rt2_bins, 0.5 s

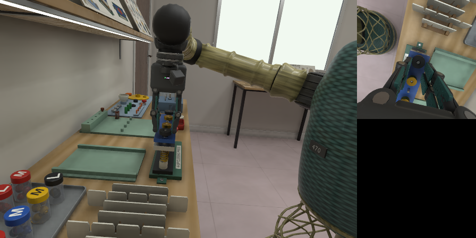R 604 -28 138, 1 0 -100, 100 -7 1, 33. Base. Camera 617 493 315, -8 -95 -30, -100 6 7

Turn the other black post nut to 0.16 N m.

0 129 160 128 128 128 128 182 128 128 128
